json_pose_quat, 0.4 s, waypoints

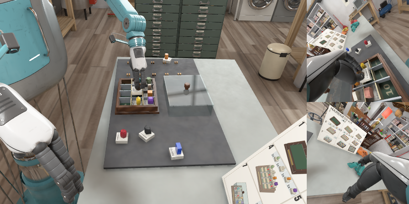R 484 -190 295, 0 0 -100, 100 0 0, 96, tips 15 -12 123, 21 106 124, 4 106 125. L 294 320 91, 0 -5 -100, -76 65 -3, 10, tips 15 -36 124, 21 -59 125, 4 -62 125. Base. Camera 721 -289 584, -40 68 -62, 85 52 2
{"right": {"position": [0.484, -0.190, 0.295], "rotation": [0.000, -0.707, -0.707, 0.000], "gripper": 0.096, "thumb": [0.015, -0.012, 0.123], "index": [0.021, 0.106, 0.124], "middle": [0.004, 0.106, 0.125]}, "left": {"position": [0.294, 0.320, 0.091], "rotation": [0.011, 0.420, -0.907, 0.024], "gripper": 0.010, "thumb": [0.015, -0.036, 0.124], "index": [0.021, -0.059, 0.125], "middle": [0.004, -0.062, 0.125]}, "base": [0.000, 0.000, 0.000]}

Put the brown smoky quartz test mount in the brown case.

{"right": {"position": [0.484, -0.190, 0.294]}, "left": {"position": [0.294, 0.320, 0.081], "rotation": [0.011, 0.428, -0.903, 0.024], "gripper": 0.000, "thumb": [0.014, -0.044, 0.122], "index": [0.021, -0.054, 0.123], "middle": [0.004, -0.059, 0.124]}}
